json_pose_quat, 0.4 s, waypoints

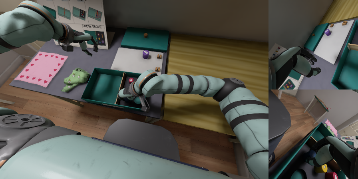R 292 106 48, -1 0 -100, -4 100 0, 20, tips 13 22 104, 17 54 105, 3 55 105. L 458 307 172, 0 1 -100, -94 35 1, 20, tips 13 -23 104, 18 -55 105, 4 -55 105. Base. Head 13 54. Camera 168 18 490, 38 13 -91, 22 -97 -5
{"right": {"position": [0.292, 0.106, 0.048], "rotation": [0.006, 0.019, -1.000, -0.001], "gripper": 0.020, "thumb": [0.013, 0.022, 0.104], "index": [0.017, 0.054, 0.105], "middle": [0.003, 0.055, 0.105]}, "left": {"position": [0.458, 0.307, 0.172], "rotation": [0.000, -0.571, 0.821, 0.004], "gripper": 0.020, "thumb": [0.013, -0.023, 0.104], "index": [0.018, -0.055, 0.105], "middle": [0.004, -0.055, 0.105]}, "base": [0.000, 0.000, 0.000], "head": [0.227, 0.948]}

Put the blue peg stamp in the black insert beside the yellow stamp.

{"right": {"position": [0.292, 0.106, 0.047], "gripper": 0.012, "thumb": [0.013, 0.024, 0.104], "index": [0.017, 0.053, 0.104], "middle": [0.003, 0.054, 0.104]}, "left": {"thumb": [0.013, -0.022, 0.105]}}
